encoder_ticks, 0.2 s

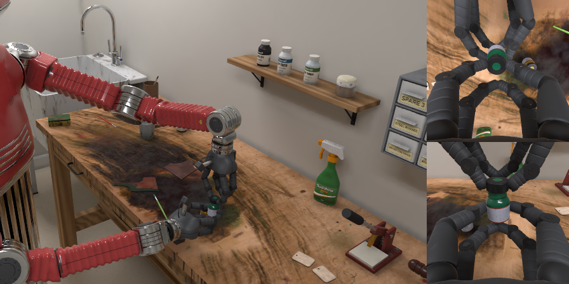R joints 30 8 -37 73 81 -24 30, 644 77 102, 60 78 -18, 79 -61 0, 26, tips 18 -20 146, 18 22 146, -18 5 145, -18 -4 145. L joints 72 4 -49 46 -132 100 166, 662 98 158, 0 0 -100, -72 70 0, 23, tips 18 17 145, 18 -22 145, -18 -4 146, -18 5 146. Torso joints 491. Camera 722 -995 874, -7 89 -45, 99 10 5
2392,2133,1632,2877,2965,1773,2390,26,18,-20,146,18,22,146,-18,5,145,-18,-4,145,2863,2092,1487,2568,543,3190,3937,23,18,17,145,18,-22,145,-18,-4,146,-18,5,146,491

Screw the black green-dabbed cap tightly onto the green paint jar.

2392,2133,1632,2880,2965,1773,2391,11,19,11,131,18,-23,119,-18,-33,115,-18,33,115,2860,2092,1486,2570,542,3186,3938,9,18,-11,131,18,20,121,-18,37,113,-18,-36,114,491
